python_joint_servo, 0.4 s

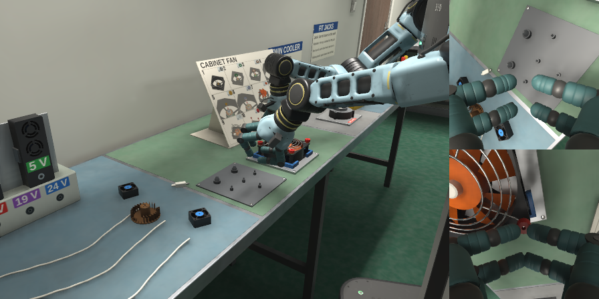R joints 38 3 -39 77 24 -113 77, 482 -75 54, -9 -11 -99, 78 -62 0, 5, tips 19 -11 109, 19 11 109, -19 6 108, -19 -5 108. L joints 71 69 -94 111 -120 35 -124, 531 235 101, 53 -31 -79, -84 -13 -52, 14, tips 19 15 108, 19 -15 109, -19 -15 109, -19 15 109. Torso joints 781. Base. Camera 428 1044 462, 19 -90 -39, -98 -21 0
right.servo_j([0.665, 0.046, -0.682, 1.343, 0.416, -1.974, 1.335])
right.gripper.move(0.005)
right.move_thumb(0.019, -0.011, 0.109)
right.move_index(0.019, 0.011, 0.109)
right.move_middle(-0.019, 0.006, 0.108)
right.move_ring(-0.019, -0.005, 0.108)
left.servo_j([1.238, 1.210, -1.647, 1.936, -2.090, 0.619, -2.167])
left.gripper.move(0.014)
left.move_thumb(0.019, 0.015, 0.108)
left.move_index(0.019, -0.015, 0.109)
left.move_middle(-0.019, -0.015, 0.109)
left.move_ring(-0.019, 0.015, 0.109)
torso.move(0.781)
base.move(0.000, 0.000, 0.000)

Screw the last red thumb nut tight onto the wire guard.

right.servo_j([0.551, -0.134, -0.405, 1.337, 0.196, -2.005, 2.243])
right.gripper.move(0.000)
right.move_thumb(0.019, -0.005, 0.105)
right.move_index(0.019, 0.000, 0.102)
right.move_middle(-0.019, -0.001, 0.103)
right.move_ring(-0.019, 0.002, 0.103)
left.servo_j([1.238, 1.209, -1.647, 1.934, -2.088, 0.618, -2.169])
left.gripper.move(0.013)
left.move_thumb(0.019, 0.015, 0.109)
left.move_index(0.019, -0.015, 0.110)
